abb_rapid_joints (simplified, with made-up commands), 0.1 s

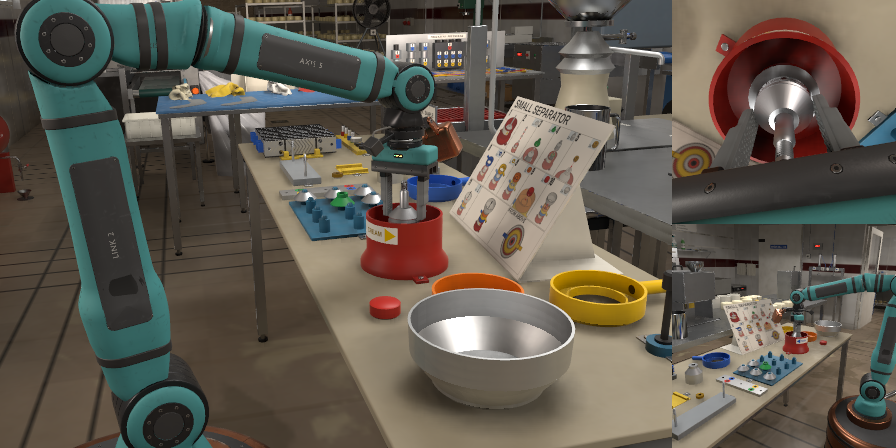R joints 9 -11 117 0 75 -33, 528 -76 96, 0 0 -100, -41 91 0, 57. Camera -234 -986 445, 53 79 -30, 83 -56 -3
MoveAbsJ [9.2,-11.0,116.5,-0.1,74.5,-33.1], v10, fine, tool0;
g_MoveTo 57.0;

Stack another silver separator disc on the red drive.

MoveAbsJ [9.2,-10.9,116.9,-0.1,74.1,-33.1], v40, fine, tool0;
g_MoveTo 67.1;
